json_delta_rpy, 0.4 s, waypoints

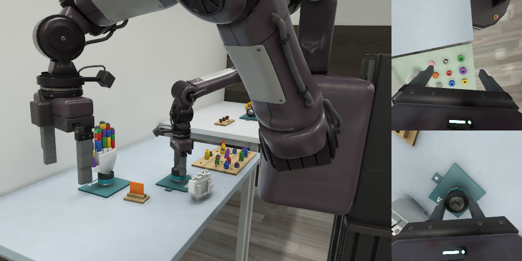R 440 -279 54, 0 1 -100, 61 -79 -1, 53. L 443 310 270, 0 0 -100, -91 41 0, 110. Base. Camera 98 725 466, 27 -93 -24, -96 -29 5

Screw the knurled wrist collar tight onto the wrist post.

{"right": {"position": {"x": 0.2, "y": -0.2, "z": 0.3}, "rotation": {"roll": -0.5, "pitch": 0.2, "yaw": -49.0}, "grip": 0.44}, "left": {"position": {"x": 0.0, "y": 0.1, "z": 0.0}}, "base": {"forward": 0.1, "left": 0.0, "turn_left": 0.0}}
